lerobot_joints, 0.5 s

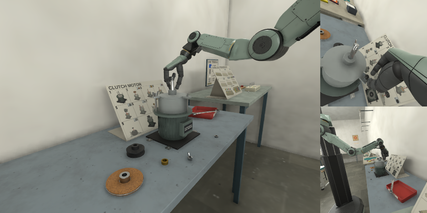R joints -59 42 67 31 -87 -53, 330 646 245, 0 0 -100, -46 89 0, 6, tips 20 37 149, 21 73 151, 7 52 89, -13 48 80. Torso joints 705. Base. Camera -434 366 337, 88 42 -24, 42 -91 -4
{"j1.pos": -59.3, "j2.pos": 41.5, "j3.pos": 67.2, "j4.pos": 30.8, "j5.pos": -87.2, "j6.pos": -53.4, "grip.pos": 5, "thumb_x.pos": 19.7, "thumb_y.pos": 37.4, "thumb_z.pos": 149.0, "index_x.pos": 21.4, "index_y.pos": 72.7, "index_z.pos": 150.6, "middle_x.pos": 7.5, "middle_y.pos": 52.2, "middle_z.pos": 89.3, "ring_x.pos": -13.2, "ring_y.pos": 48.2, "ring_z.pos": 79.8, "t1.pos": 704.9, "forward.pos": 0.0, "left.pos": 0.0, "turn_left.pos": 0.0}

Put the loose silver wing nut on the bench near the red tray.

{"j1.pos": -59.3, "j2.pos": 41.5, "j3.pos": 67.2, "j4.pos": 30.8, "j5.pos": -87.2, "j6.pos": -53.4, "grip.pos": 0, "thumb_x.pos": 19.7, "thumb_y.pos": 48.0, "thumb_z.pos": 148.0, "index_x.pos": 22.6, "index_y.pos": 62.2, "index_z.pos": 150.8, "middle_x.pos": 7.9, "middle_y.pos": 52.0, "middle_z.pos": 89.1, "ring_x.pos": -13.2, "ring_y.pos": 48.2, "ring_z.pos": 79.9, "t1.pos": 704.9, "forward.pos": 0.0, "left.pos": 0.0, "turn_left.pos": 0.0}
